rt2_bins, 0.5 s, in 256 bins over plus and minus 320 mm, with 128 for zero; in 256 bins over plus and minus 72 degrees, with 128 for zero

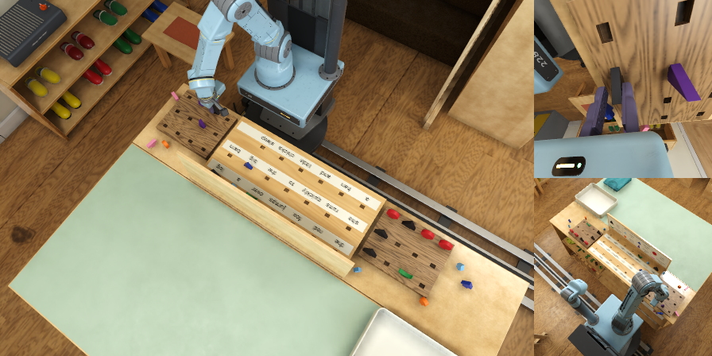R 355 -85 29, -1 0 -100, 100 0 -1, 22. Base. Camera 868 611 1342, -28 -26 -93, -56 83 -6

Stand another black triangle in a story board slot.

0 128 128 128 128 128 128 255 128 128 128
